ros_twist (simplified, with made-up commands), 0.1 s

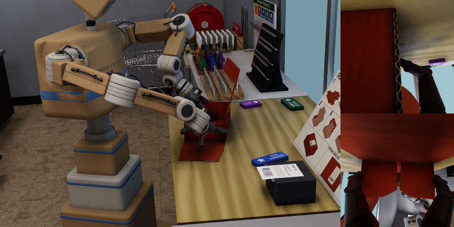R 475 -75 34, -8 84 -54, -100 -9 0, 126, tips 0 -83 140, 0 87 138. L 474 148 29, 73 6 -68, -7 100 2, 5, tips 0 9 144, 0 -12 143. Base. Camera 807 -1560 669, -28 90 -34, 96 27 -7

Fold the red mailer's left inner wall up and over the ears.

right_twist: {linear: {x: 0.000, y: 0.000, z: 0.000}, angular: {x: 0.00, y: 0.00, z: 0.00}}
right_gripper: {position: 0.126}
right_thumb: {thumb_x: 0.000, thumb_y: 0.000, thumb_z: 0.000}
right_index: {index_x: 0.000, index_y: 0.000, index_z: 0.000}
left_twist: {linear: {x: 0.008, y: -0.004, z: -0.023}, angular: {x: 0.09, y: -0.06, z: -0.04}}
left_gripper: {position: 0.000}
left_thumb: {thumb_x: 0.000, thumb_y: 0.000, thumb_z: 0.000}
left_index: {index_x: 0.000, index_y: 0.000, index_z: 0.000}
cmd_vel: {linear: {x: 0.000, y: 0.000}, angular: {z: 0.00}}
